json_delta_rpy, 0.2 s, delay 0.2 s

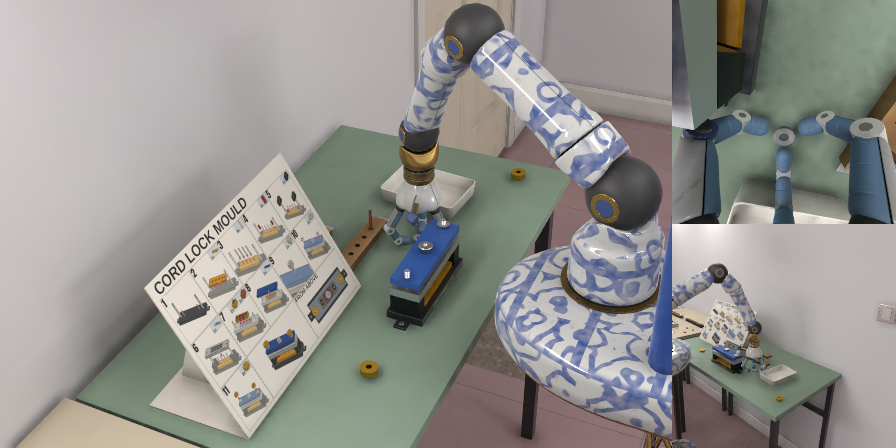R 483 -199 -1, 1 0 -100, 97 -25 1, 36, tips 0 -26 132, 22 13 132, -22 13 132. Base. Camera -189 1316 1209, 40 -71 -57, -89 -46 -5

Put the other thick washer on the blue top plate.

{"arm": {"grip": 0.19, "thumb": {"thumb_x": 0.0, "thumb_y": 5.2, "thumb_z": -0.6}, "index": {"index_x": -4.2, "index_y": -2.4, "index_z": -0.4}, "middle": {"middle_x": 4.2, "middle_y": -2.4, "middle_z": -0.3}}}
